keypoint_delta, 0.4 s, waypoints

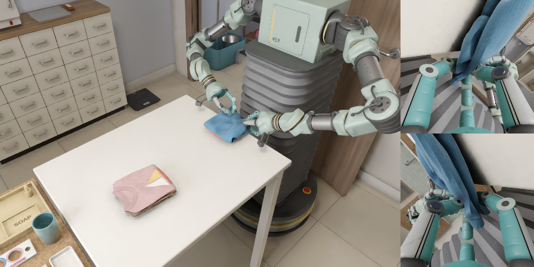R 125 771 1043, 54 49 -68, 57 39 73, 4, tips 0 -5 145, 15 9 147, -6 4 144. L 183 772 978, -61 49 62, -79 -39 -48, 3, tips 0 5 144, 15 -8 147, -6 -5 144. Base. Camera 1642, 0 65 76, 100 0 0

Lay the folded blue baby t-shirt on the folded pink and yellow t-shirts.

R487465501506496502509478492t500507495i487493494m508495495 L496464491503498504493480507t500493496i487508493m508506495 B500500500
